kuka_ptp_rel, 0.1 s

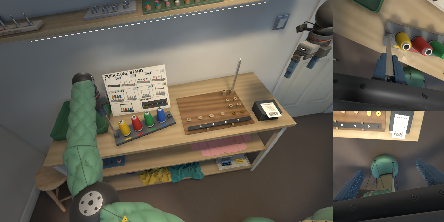R joints 148 49 -119 118 -51 90 -120, 579 -211 424, 0 0 -100, 0 -100 0, 110. L joints 110 50 -108 59 102 -94 5, 934 615 250, 0 0 -100, -4 -100 0, 12. Torso joints 574. Base. Camera 271 464 855, 64 -19 -75, -39 -91 -11

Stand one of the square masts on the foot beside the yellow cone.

L: PTP_REL {A1 -0.16, A2 -0.06, A3 0.04, A4 -0.11, A5 -0.03, A6 0.10, A7 -0.05}
L: GRIP(0.4)
